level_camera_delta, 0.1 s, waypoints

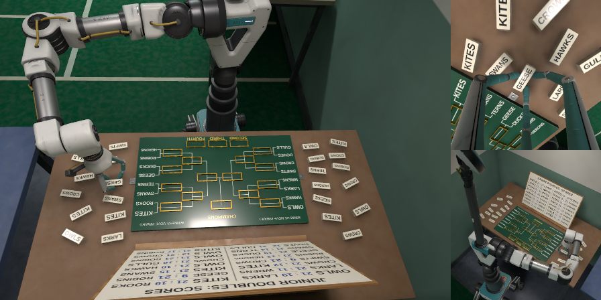R -325 927 388, 0 100 0, -16 0 99, 31, tips 0 -22 199, 18 12 199, -18 12 199. Base. Camera 1743, 7 87 50, 100 -8 0

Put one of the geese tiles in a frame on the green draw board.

R500497500500501501481t500507498i494494498m506494498 B500500500
